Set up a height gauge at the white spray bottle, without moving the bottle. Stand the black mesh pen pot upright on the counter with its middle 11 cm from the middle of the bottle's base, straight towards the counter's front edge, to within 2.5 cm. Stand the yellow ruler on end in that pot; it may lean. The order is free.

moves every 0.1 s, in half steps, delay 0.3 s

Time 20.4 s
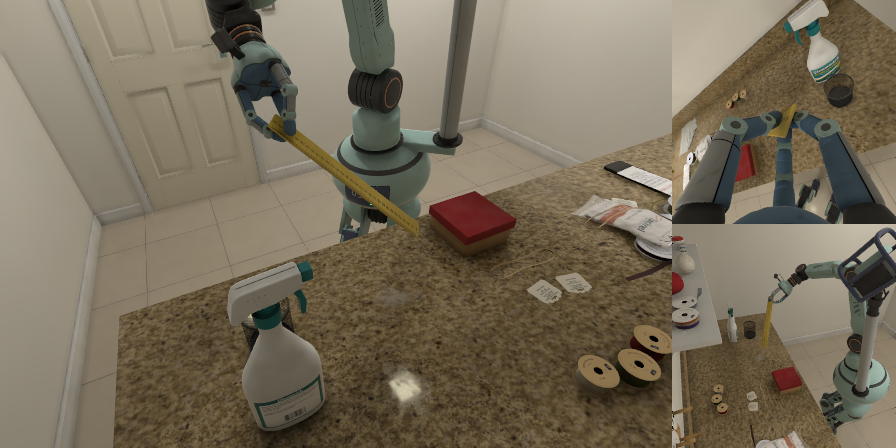C538 R476553380534560428440573532000t500490645i505503645m495504644e509492488

R411476472500526525500
R420482473498522521500
R429490476497518518500
R441498481500512513500
R460504487500506506500
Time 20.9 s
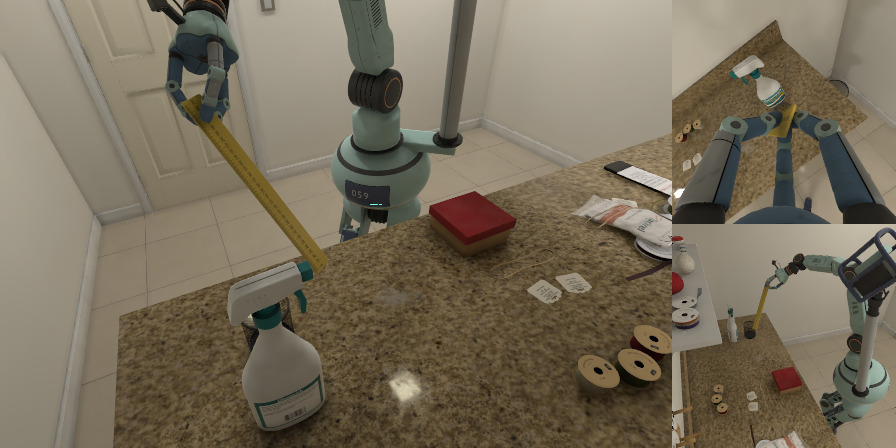C538 R450543372500564423434558548000t500490645i505503645m495504644e506494485

R477504493
R491502497
hold
hold
hold
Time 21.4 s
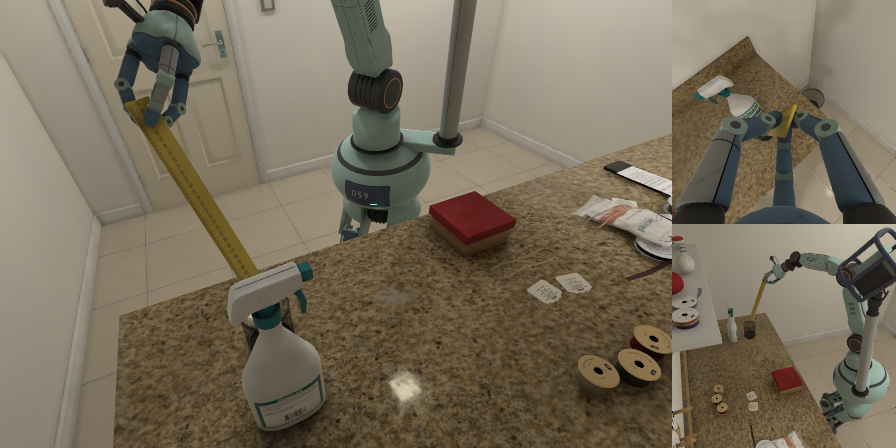C538 R436542367487563423433552554000t500490645i505503645m495503644e501496480

R500500500
R501510497
R506530492
R511552488497500499500
R511566488497498499500
R510572491497498499500
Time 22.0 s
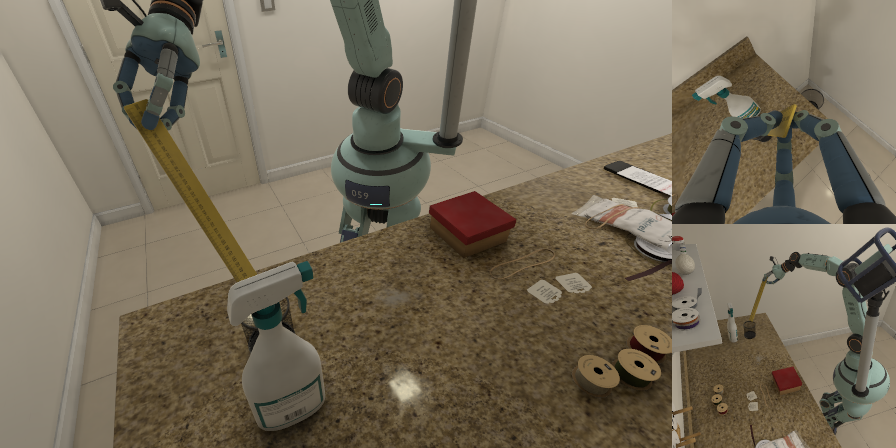C538 R436544367487563423433552554000t500490645i505503645m495504644e501497480

R510574493497498497500
R512572492
R512564492
R510548493
R507534496
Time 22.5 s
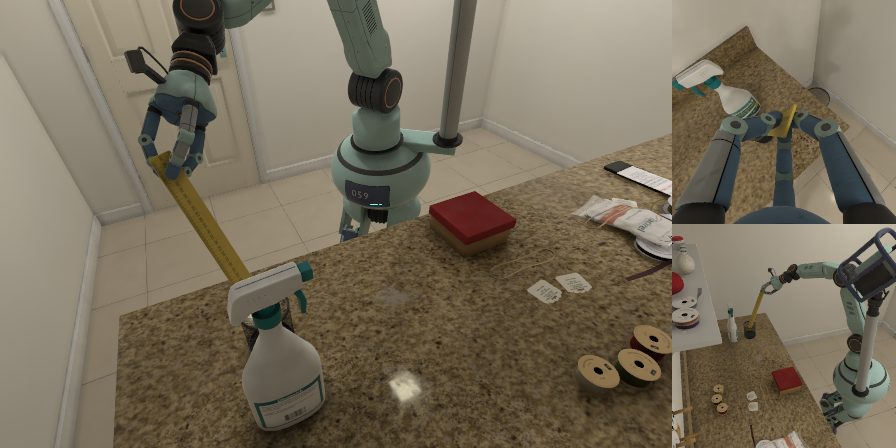C538 R439562364489561422434554551000t500490645i505503645m495504644e500498477

R506520498
R504508499
R502504499
hold
hold
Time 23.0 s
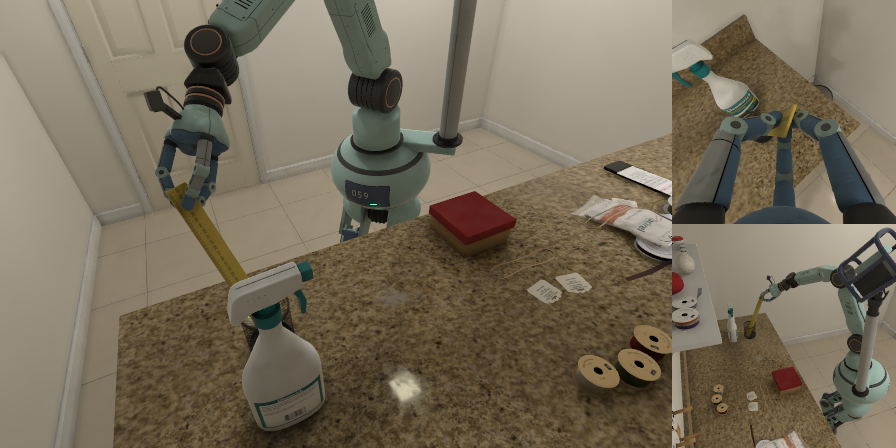C538 R441572362489561422434554551000t500490645i505503645m495504644e498500473

hold
Rt500513493i485491489m514491490
Rt500501500i499500500m501500500
Rt500498500i502501500m498501500
Rt500496499i503502500m497502500
Rt500490499i511506500m491505500
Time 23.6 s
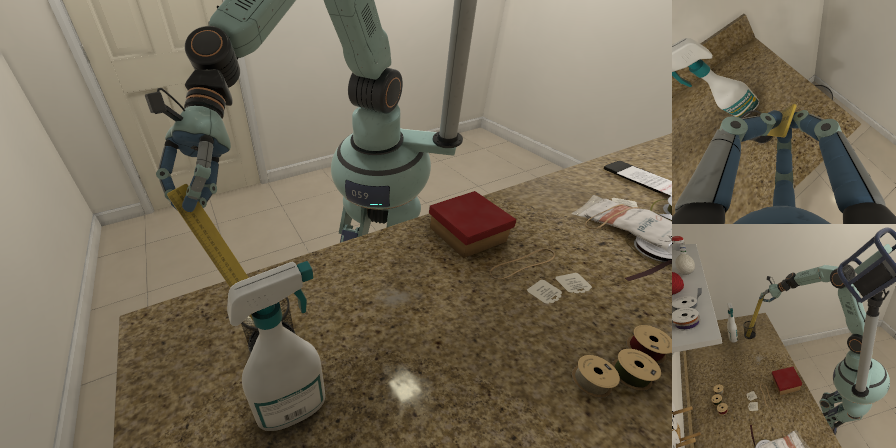C538 R441573362489561422434554551000t500490646i505503645m495503644e498500473

Rt500487500i512506501m489506502
Rt500492501i510506501m490505502
Ri506503501
Rm496502500
Rm498501500
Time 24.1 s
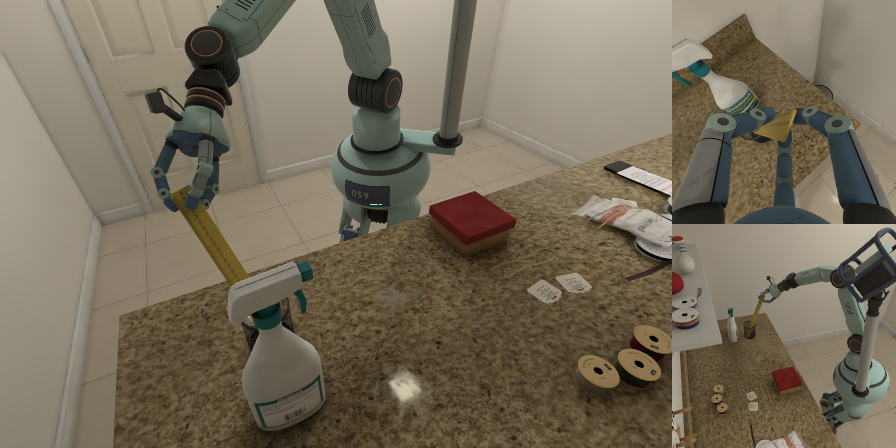C538 R441573362489561422434554551022t500478646i516509646m485509645e498500473

R501492508t500489500i511506500m488506500
R504480526t500480500i518510500m482510501
R507466548t500482500
R509458568
R510462577
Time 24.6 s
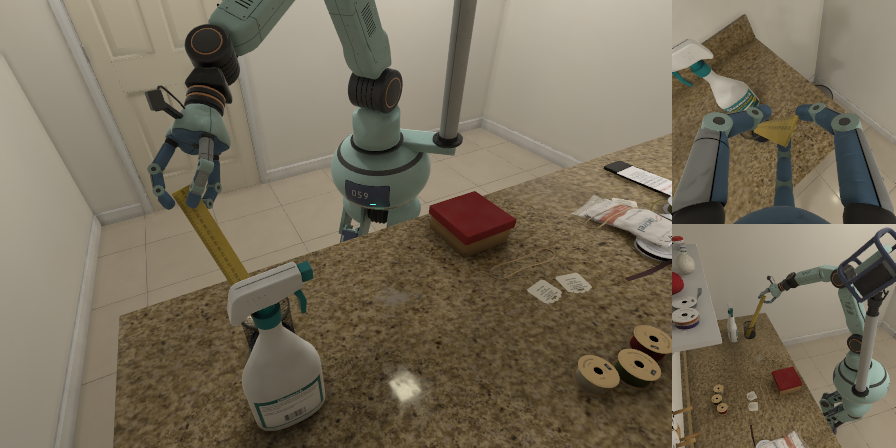C538 R441571363490561422434555551039t500472647i523513647m476514646e498500474

R508474571i502501500
R507486556
R506494538
R503498522
R501500508
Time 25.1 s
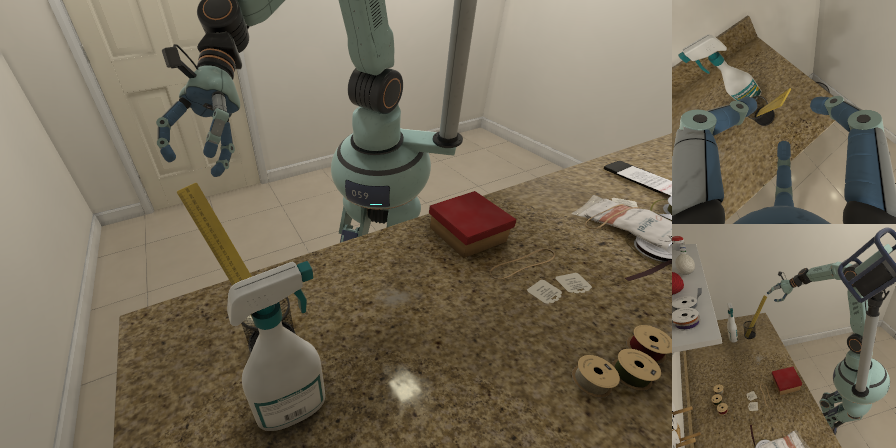C538 R444563381489561421434555551069t500457647i537521647m463521647e507493487

R501500502
hold
hold
hold
hold
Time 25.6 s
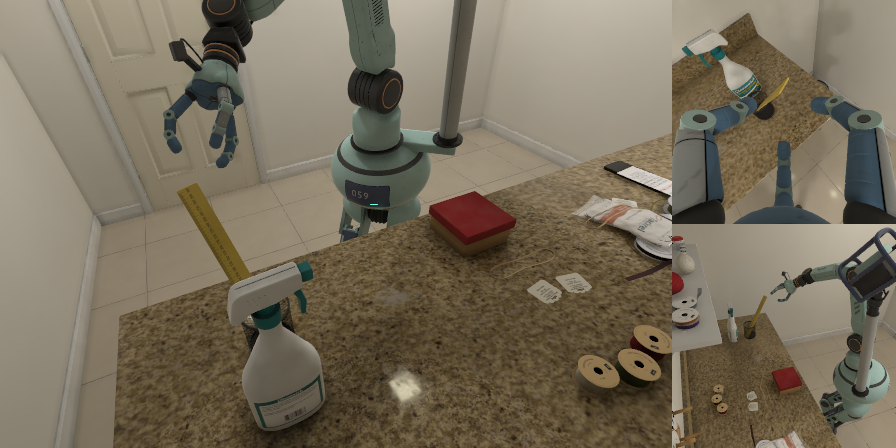C538 R444562386489561421434554551069t500457647i537521647m463521647e510491490

hold
hold
hold
hold
hold
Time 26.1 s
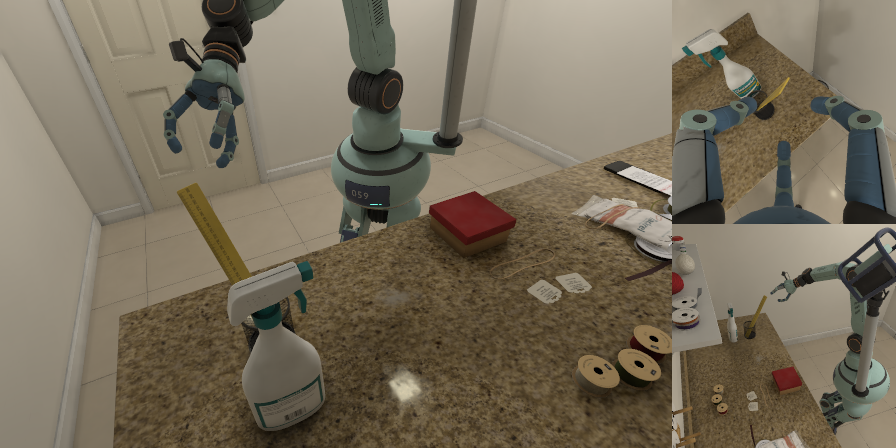C538 R445562386489561422434554551069t500457647i537521647m463521647e510491490

done
